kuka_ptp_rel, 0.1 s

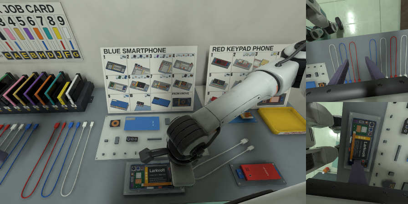R joints 89 35 -112 136 -107 75 26, 264 -122 28, 0 -1 -100, 98 -22 0, 0. L joints 118 73 -114 113 98 -90 26, 397 365 165, 0 0 -100, 20 98 0, 60. Torso joints 360. Base. Camera 147 -21 526, 66 -18 -73, -26 -97 0

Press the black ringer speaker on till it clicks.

R: PTP_REL {A1 0.77, A2 0.79, A3 -0.09, A4 -0.12, A5 0.74, A6 -0.28, A7 -4.72}
R: GRIP(0.4)
